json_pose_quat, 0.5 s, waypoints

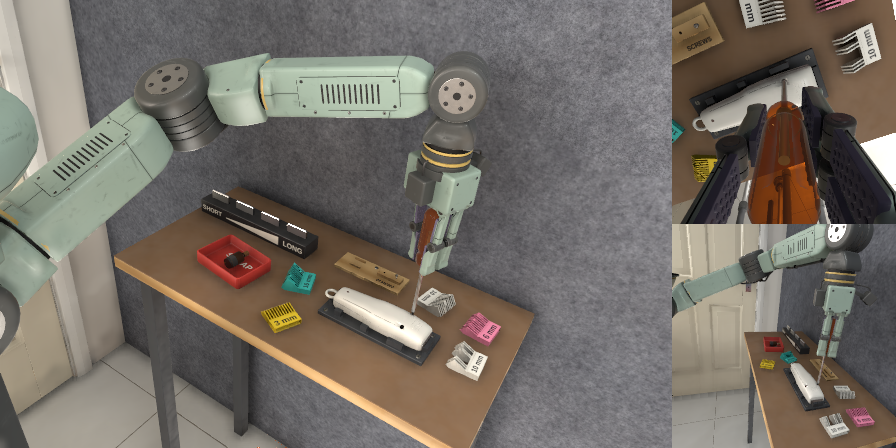R 515 -511 957, 2 -2 -100, -69 -73 0, 25. Camera -137 -468 1406, 83 12 -55, 20 -98 9
{"arm": {"position": [0.515, -0.511, 0.957], "rotation": [0.005, 0.929, -0.371, 0.011], "gripper": 0.025}}

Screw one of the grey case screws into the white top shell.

{"arm": {"position": [0.515, -0.512, 0.957], "rotation": [-0.003, 0.982, 0.190, 0.013], "gripper": 0.015}}
